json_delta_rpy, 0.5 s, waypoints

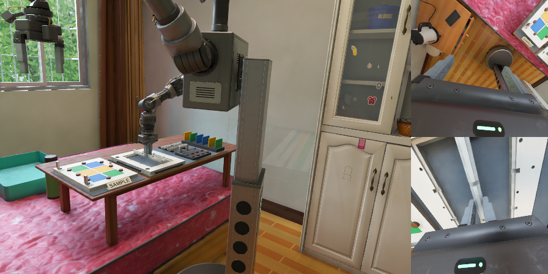R 500 -260 835, 1 -1 -100, -38 -93 1, 18. L 420 506 1311, 0 0 -100, 0 -100 0, 110. Base. Camera -243 1154 1337, 27 -93 -24, -96 -29 5

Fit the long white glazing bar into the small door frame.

{"right": {"position": {"x": -0.7, "y": 0.7, "z": -10.5}, "rotation": {"roll": -2.3, "pitch": -0.5, "yaw": 0.0}, "grip": 0.00}, "left": {"position": {"x": 0.0, "y": 0.5, "z": -0.2}}}
